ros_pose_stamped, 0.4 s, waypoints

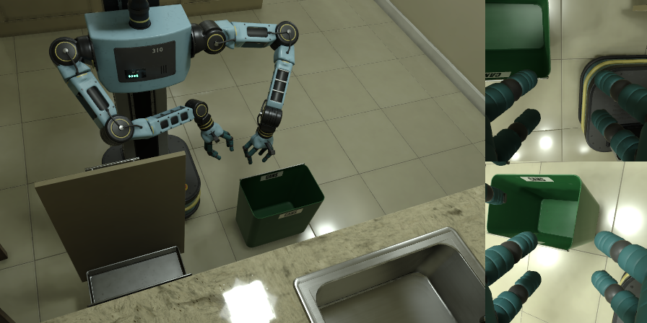R 268 249 642, 33 43 -84, 16 -90 -40, 43, tips 19 -30 131, 19 30 131, -19 30 131, -19 -30 131. L 335 363 643, 3 -13 -99, 0 -99 13, 43, tips 19 30 131, 19 -30 131, -19 -30 131, -19 30 131. Camera 1210 -190 1911, -54 31 -79, 36 93 12
right_pose: {position: {x: 0.2682, y: 0.2487, z: 0.6421}, orientation: {x: -0.958, y: -0.041, z: -0.184, w: 0.216}}
right_gripper: {position: 0.0431}
right_thumb: {thumb_x: 0.0186, thumb_y: -0.0296, thumb_z: 0.1313}
right_index: {index_x: 0.0186, index_y: 0.0297, index_z: 0.1312}
right_middle: {middle_x: -0.0186, middle_y: 0.0297, middle_z: 0.1312}
right_ring: {ring_x: -0.0186, ring_y: -0.0297, ring_z: 0.1312}
left_pose: {position: {x: 0.3354, y: 0.3629, z: 0.6430}, orientation: {x: 0.998, y: 0.000, z: 0.013, w: 0.066}}
left_gripper: {position: 0.0433}
left_thumb: {thumb_x: 0.0186, thumb_y: 0.0296, thumb_z: 0.1313}
left_index: {index_x: 0.0186, index_y: -0.0299, index_z: 0.1312}
left_middle: {middle_x: -0.0186, middle_y: -0.0299, middle_z: 0.1312}
left_ring: {ring_x: -0.0186, ring_y: 0.0299, ring_z: 0.1312}

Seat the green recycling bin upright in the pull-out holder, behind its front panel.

right_pose: {position: {x: 0.2678, y: 0.2486, z: 0.5401}, orientation: {x: -0.958, y: -0.041, z: -0.184, w: 0.216}}
right_gripper: {position: 0.0433}
right_thumb: {thumb_x: 0.0186, thumb_y: -0.0297, thumb_z: 0.1313}
right_index: {index_x: 0.0186, index_y: 0.0300, index_z: 0.1315}
right_middle: {middle_x: -0.0186, middle_y: 0.0300, middle_z: 0.1315}
right_ring: {ring_x: -0.0186, ring_y: -0.0301, ring_z: 0.1315}
left_pose: {position: {x: 0.3350, y: 0.3624, z: 0.5414}, orientation: {x: 0.998, y: 0.000, z: 0.013, w: 0.066}}
left_gripper: {position: 0.0430}
left_thumb: {thumb_x: 0.0186, thumb_y: 0.0298, thumb_z: 0.1313}
left_index: {index_x: 0.0186, index_y: -0.0297, index_z: 0.1313}
left_middle: {middle_x: -0.0186, middle_y: -0.0297, middle_z: 0.1313}
left_ring: {ring_x: -0.0186, ring_y: 0.0297, ring_z: 0.1313}
